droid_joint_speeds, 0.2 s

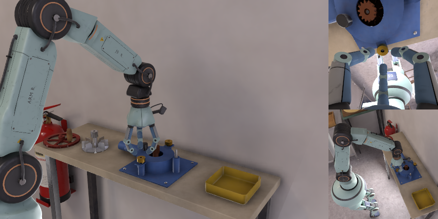R joints 10 9 113 1 52 127, 403 -70 100, 0 0 -100, -73 -68 0, 37, tips 0 -27 146, 22 13 146, -22 13 146. Torso joints 296. Base. Camera -453 -739 606, 78 53 -32, 56 -83 0

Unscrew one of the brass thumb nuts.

[-0.01, 0.14, 0.13, 0.00, -0.27, 0.00, 0.79, 0.000, 0.005, -0.001, -0.005, -0.004, -0.001, 0.008, -0.004, 0.000, 0.000, 0.000, 0.000, 0.00]
